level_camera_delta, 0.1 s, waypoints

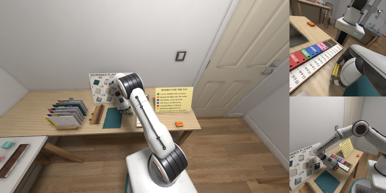R -133 756 530, 21 97 8, 38 -1 -93, 33, tips 22 28 176, 22 103 178, 9 62 105, -14 57 93, -30 55 84. Base. Camera 781, 0 73 69, 100 0 0

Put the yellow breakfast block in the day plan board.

R500500500501499500484t501524496i502476495m500500493r500500494l501501494 B500500500
